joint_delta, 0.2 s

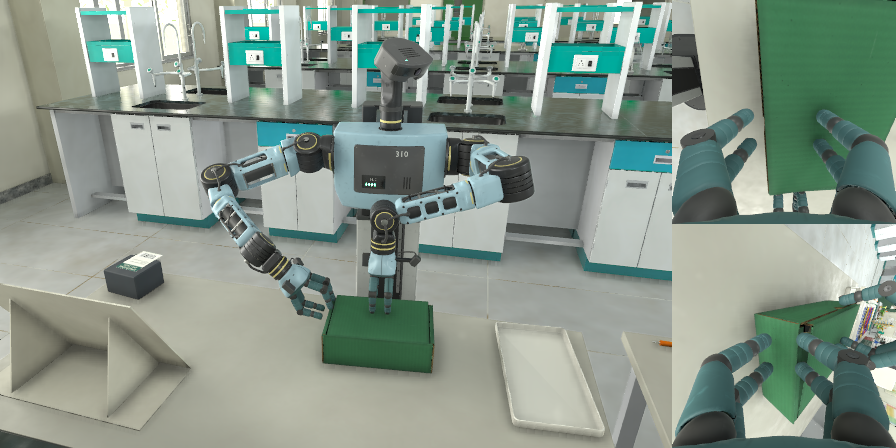R joints 55 68 -77 109 117 -49 -70, 420 -141 75, 1 74 -67, 0 67 74, 25, tips 18 -20 131, 19 21 131, -19 20 131, -19 -20 131. L joints 97 17 -107 103 90 -73 -95, 410 1 97, 6 0 -100, 100 -1 6, 65, tips 18 41 131, 19 -39 131, -19 -39 131, -19 42 131. Torso joints 667. Base. Camera 1485 40 771, -91 -13 -40, -14 99 -1

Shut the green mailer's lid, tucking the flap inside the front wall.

R500495495496491498505485t500500500i500489497m500494498r500500500 L479495504468526497467499t500498500i500500500m500500500r500498500 B500500500
